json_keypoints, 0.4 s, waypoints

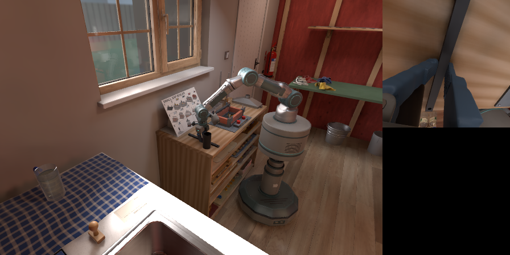R -47 639 12, 14 -13 -98, 72 -67 19, 19. Base. Camera -1338 847 822, 87 -7 -48, -8 -100 1
{"arm": {"points": [-64.1, 654.9, 129.5, -61.1, 652.4, 8.0, -32.7, 626.0, 15.6]}, "base": [0.0, 0.0, 0.000]}

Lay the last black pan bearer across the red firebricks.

{"arm": {"points": [-64.3, 654.4, 157.5, -53.6, 645.2, 37.9, -39.3, 631.8, 41.9]}, "base": [-0.1, 0.1, 0.000]}
